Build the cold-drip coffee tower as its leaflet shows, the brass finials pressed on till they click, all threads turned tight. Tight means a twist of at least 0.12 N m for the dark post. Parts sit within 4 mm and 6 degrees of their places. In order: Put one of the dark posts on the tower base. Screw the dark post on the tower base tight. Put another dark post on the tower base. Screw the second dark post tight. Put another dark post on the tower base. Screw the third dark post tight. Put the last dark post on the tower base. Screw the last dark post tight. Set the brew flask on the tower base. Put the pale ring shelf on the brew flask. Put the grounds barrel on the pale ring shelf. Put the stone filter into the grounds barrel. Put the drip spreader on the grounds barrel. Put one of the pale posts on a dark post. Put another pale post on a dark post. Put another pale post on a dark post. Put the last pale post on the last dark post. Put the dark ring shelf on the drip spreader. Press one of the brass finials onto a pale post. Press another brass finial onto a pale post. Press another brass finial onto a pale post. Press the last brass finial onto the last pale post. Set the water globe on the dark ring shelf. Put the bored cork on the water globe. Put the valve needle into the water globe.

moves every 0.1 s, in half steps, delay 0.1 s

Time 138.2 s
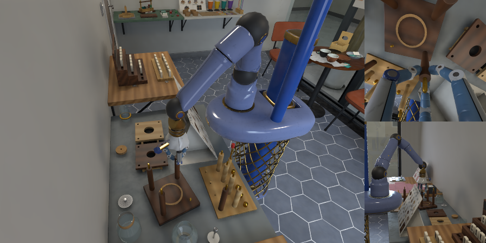C540 R497666389501600501502499600016t500483646i514508646m486508646e553548410

R500500500500618502500e537528463
R500500500500618502500i485493492m514487491
R500500500500618502500
R500500500500610500500
R500500500500570500500e518520479
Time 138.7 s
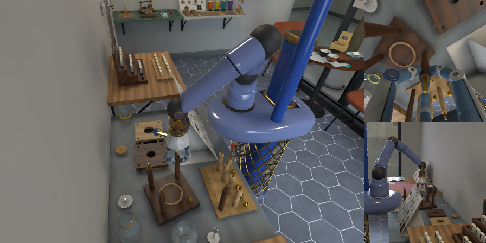C540 R497666389501600500589499545016t500483646i513509646m486508646e561555402

R500500500500526500500
Rt500510496i489493494m512489492
Rt500508497i491494496m510491494
Rt500506498i493496497m508493496
R500500500500496500500t500502499i497499499m503498499
